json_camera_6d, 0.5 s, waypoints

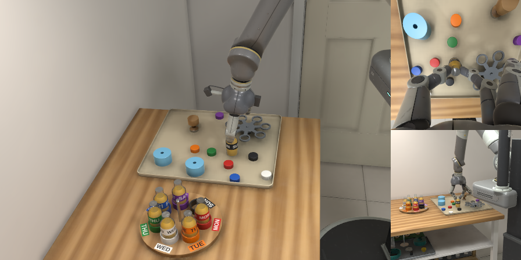R 115 7 1341, -8 77 64, 24 -60 76, 16, tips 0 -22 176, 30 114 166, 0 18 178, -30 118 163. Camera 864, -8 -82 -57
{"arm": {"position": [0.115, 0.007, 1.341], "rotation": [-0.967, -0.213, 0.138, 0.242, -0.605, 0.759], "gripper": 0.016, "thumb": [0.000, -0.022, 0.176], "index": [0.030, 0.114, 0.166], "middle": [0.000, 0.018, 0.178], "ring": [-0.030, 0.118, 0.163]}}

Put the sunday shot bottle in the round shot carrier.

{"arm": {"position": [0.103, -0.009, 1.304], "rotation": [-0.971, -0.206, 0.124, 0.226, -0.606, 0.762], "gripper": 0.001, "thumb": [0.000, -0.008, 0.170], "index": [0.030, 0.104, 0.172], "middle": [0.000, -0.004, 0.168], "ring": [-0.030, 0.103, 0.173]}}
